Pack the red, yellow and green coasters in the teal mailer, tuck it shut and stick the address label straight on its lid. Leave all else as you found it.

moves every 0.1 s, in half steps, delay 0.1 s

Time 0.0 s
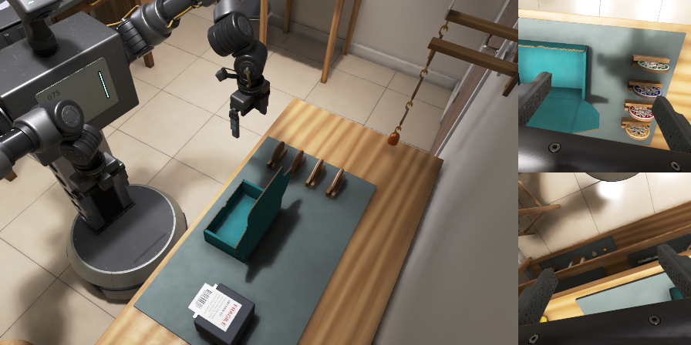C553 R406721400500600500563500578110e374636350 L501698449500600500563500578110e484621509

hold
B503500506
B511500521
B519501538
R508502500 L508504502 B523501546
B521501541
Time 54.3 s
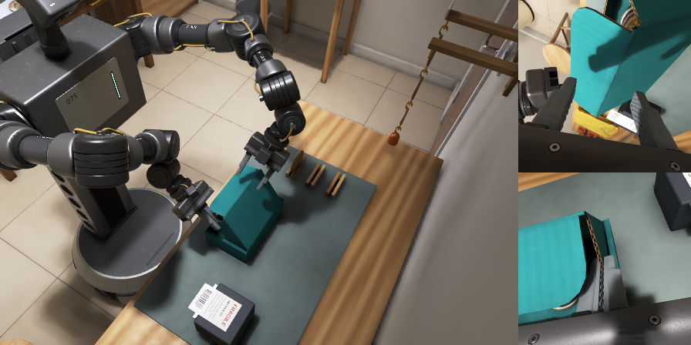C553 R481739389566564460447502415002e428650376 L499720413454583469583527451060e499656491

L484534490497502495500
L486526490
L489520493
L495510495
L497506497
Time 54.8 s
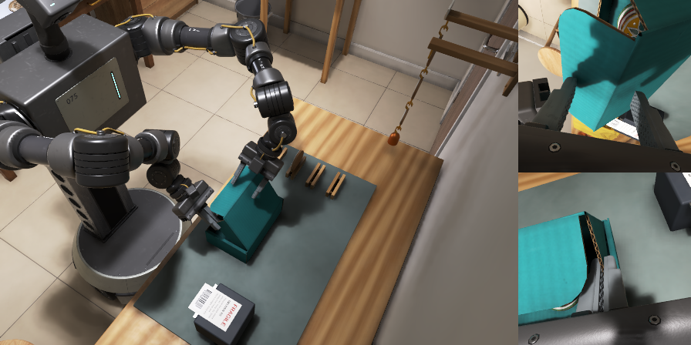C553 R481739389566564460447501415002e428650376 L497726411456584469583525450060e500661491

hold
hold
hold
R500500500502500500520
hold
hold
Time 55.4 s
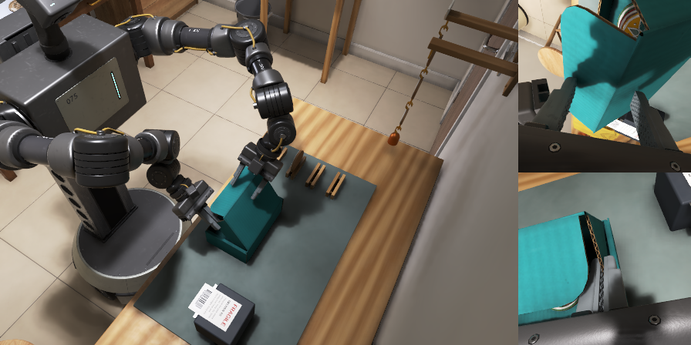C553 R481739389566564460447502415009e428650376 L496726411456584469583525450060e500661491

hold
R500500500
hold
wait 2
R486486507500490500503
R472474512500480502500
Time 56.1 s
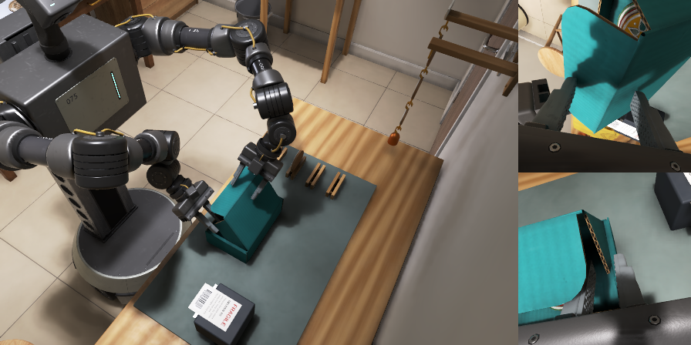C553 R481739389566564461447502415022e428650375 L496726411456584469583525450060e500661491

R459470500496468507500
R455474481490456514500
R458480463486448523500
R464484454482442529500
R472486454480434532500e381506381
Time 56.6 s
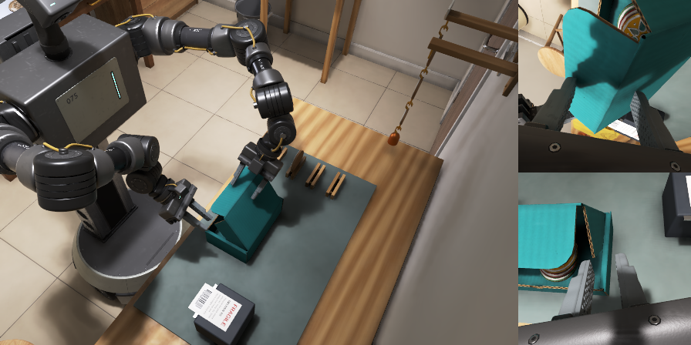C553 R471733386568571479479491403025e408645350 L496726411456584469583525450060e500661491

R478486457482430532500
R481492452500444523500 L500504502499500498500
R479502443527464509500 L500508502495500495500
R483514444549494494500 L500512502494500490500
R489520452560518482500 L498516500494500490500
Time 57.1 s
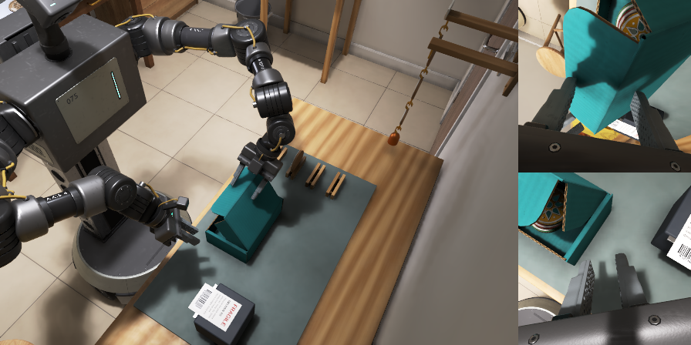C553 R466731375558581505523490403025e385651331 L496726411457584467583523450061e501661492

R493524461564534477500 L498516500495502488500
R495522462566538475500e396598462 L500518502495500488500
R494520459566538477500 L500518502492500490497
R492520457566538477500 L500520500494500490490
R494520457566538477500 L500520500496500491500
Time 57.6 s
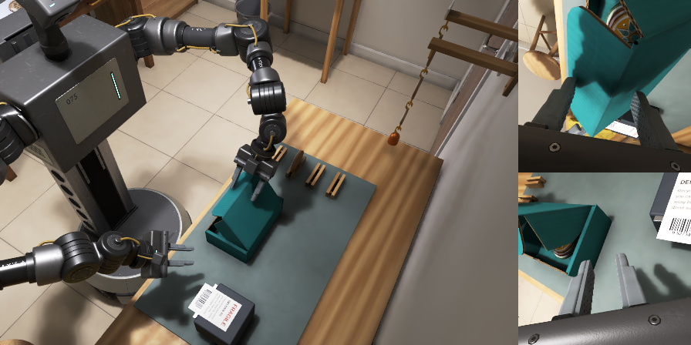C553 R464736364576559528503539408025e358675318 L496730411465586463585512449058e503664498

R495522455566540475500 L500518500496500491509
R493522455566538475500 L500520500494500492500
R491522452566538475500 L500520500494500492500
R493520453566538477500e479566511 L498522501494500490500
R491520452566538477500e490566514 L498518501493500488500
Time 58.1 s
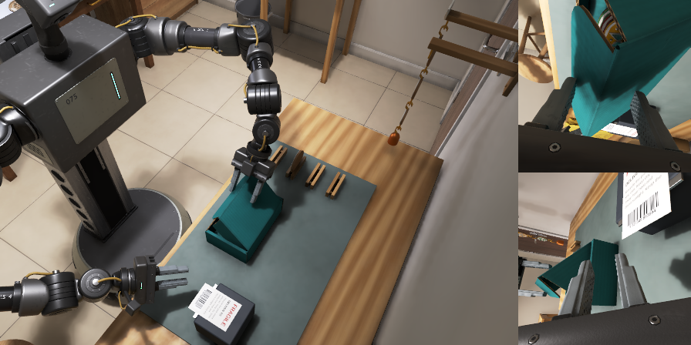C553 R462742352595524522490586449025e342698319 L496734411472586458585502448061e505667502

R493520455562536476500e496566516 L495518503493500488497
R492522459557534479500e502564517 L497518503495500488500
R496516468543526484500 L498516501494500490509
R496512476532518489500 L498514501496500493500
R499506487516510494500
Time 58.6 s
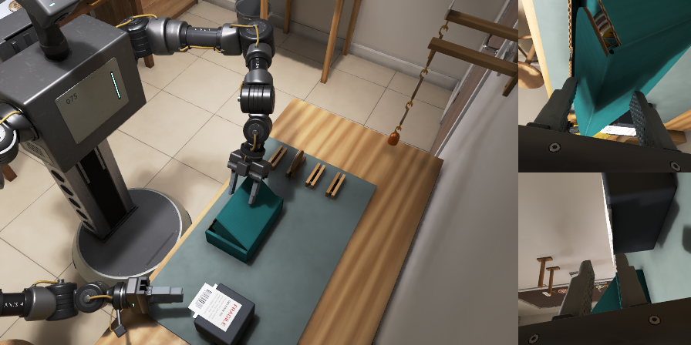C553 R459746342600502501498600495025e342710323 L495737412481586453585490449059e506670506

L500508500
hold
R500500500500500500500
L500504500
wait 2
R518506501 L500510502498500493500
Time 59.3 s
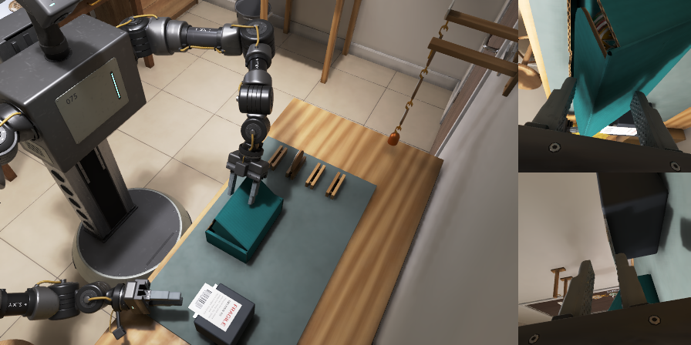C553 R459746341600500498500600500025e342711323 L495738412482586452585489449060e506670507

R535508501 L497518503493500488500
R545508501 L495522503490500483500e505510522
R541506500 L495524505490500483500
R535502501 L495524505490500481500
R525500498 L493522504490500481500
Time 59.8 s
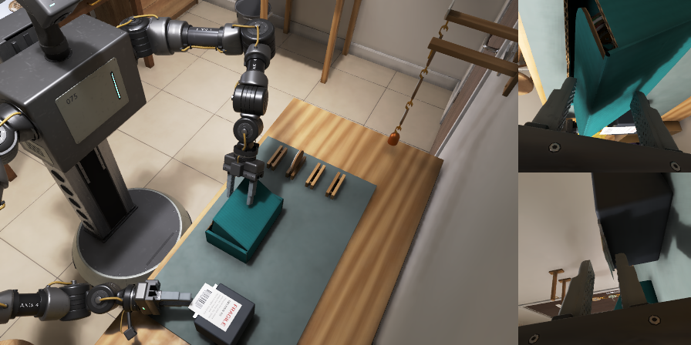C553 R467748341600500498500600500025e350714324 L494741413492584446583476450060e507673511

R515500500 L493522504491500485500
L492520506
L492516506506500508500
L490512506514500520500
L493508504517500529500
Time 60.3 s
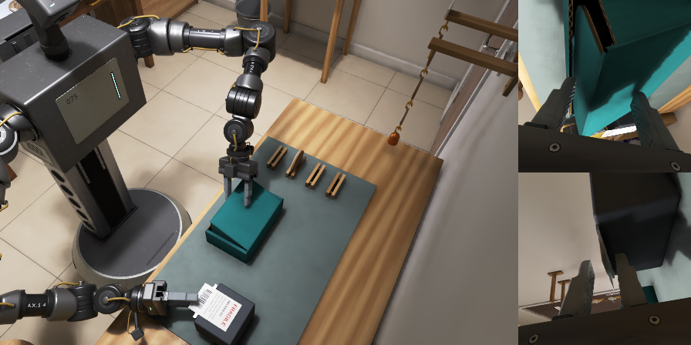C553 R470748341600500498500600500025e351715324 L492745414497583444582470451060e507675512

L495508503519502532500
L495508503519502532500
L497510503519500530500
L498514501516500525500
L498516501512500519500
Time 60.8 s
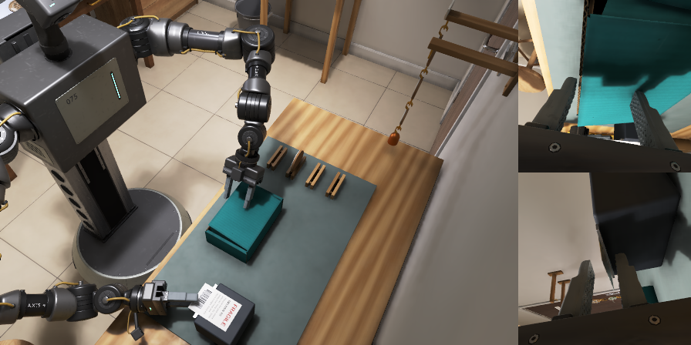C553 R470748341600500498500600500025e351715324 L491746414477586455585495448060e506675507

L498518501509500515500
L500516500506500510500
L500512500505500505500
hold
hold
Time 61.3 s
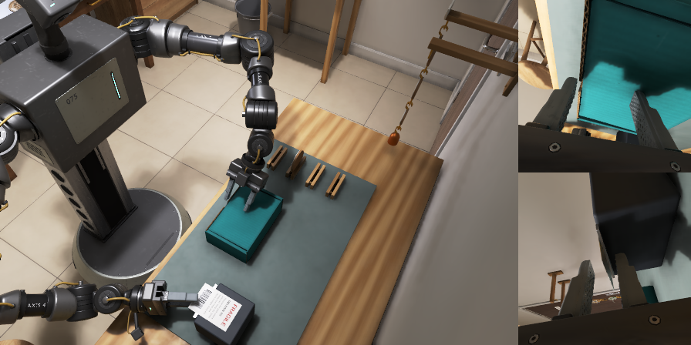C553 R470748341600500498500600500025e351714324 L491749414468586461585508448059e506677503

hold
R502500500500500500475
hold
hold
hold
hold
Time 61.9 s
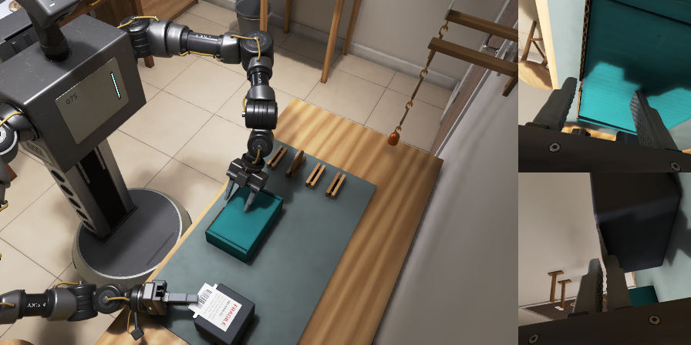C553 R470748341600500498500600500000e351715324 L491749414468586461585508448059e506677502

hold
hold
hold
R498486500 L504486501500500502460
R496470501 L512466503500500500460e499472504
R493448504502500500500 L537452507497500497460e499460512
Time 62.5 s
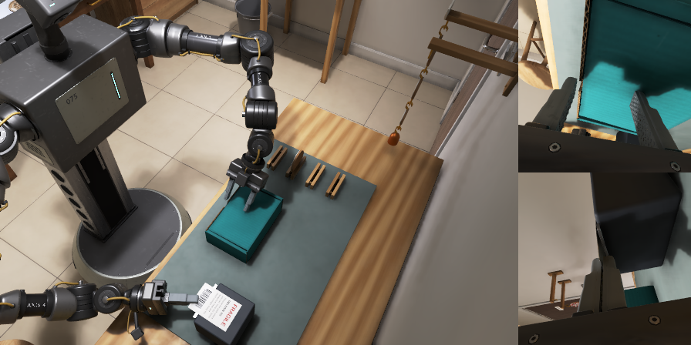C553 R470747341600500498500600500000e351714324 L491749414468586461585508448060e506676503

R491436512503500503500e481458485 L561454513495500497460
R498436532504500507500e495456486 L577458515493500496462
R511448556504500509500 L580462516493500494500
R521474580506500510500 L569470513493500494500
R527490589506500510500 L553474509495500495500
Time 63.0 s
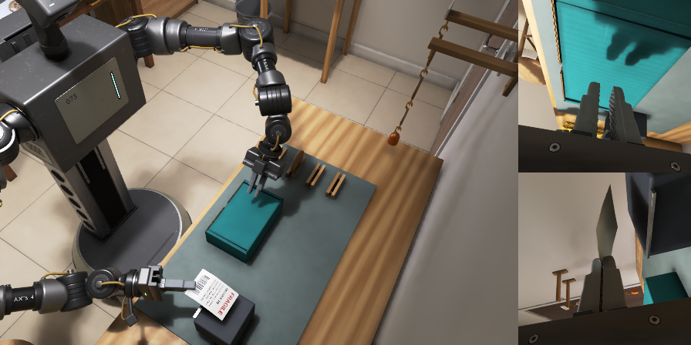C553 R470733349600505498495600503000e351706321 L507737417471585457586503448000e506667507

R528502596506500510500 L528486505497500497500
R529504596506500510500e570522518
R529504596506500510500 L502500500
R530502594506500510500
R528504596506500510500 L500500500
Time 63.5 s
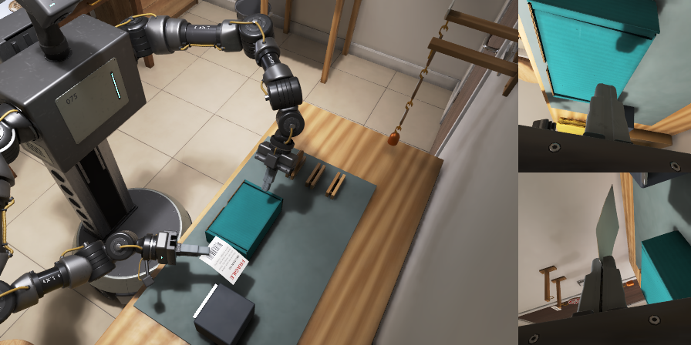C553 R477733372599513498487599508000e368712326 L513735418472585455585500448000e506666507

R528504596506500510500e581526537
R528502596506500510500
R529502596506500510500
R530504594506500510500
R528504592506500510500e577520556
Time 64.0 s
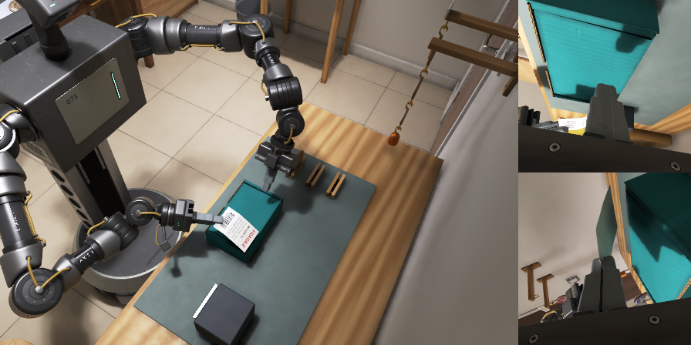C553 R484734393598521499480597512000e384718334 L513735418472585455586500448000e506666507

R522502576504500507500e564512549
R517500556503500505500
R507502531
hold
hold
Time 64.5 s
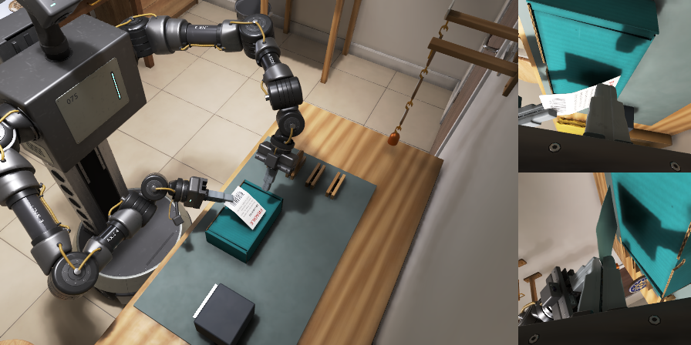C553 R489735410597526500474595516000e398722346 L513735418472585455586500448000e506666507

hold
hold
R500512500 L494508484505500497500
R500526500 L487516468510500494500
R499536498 L480524450514500493500
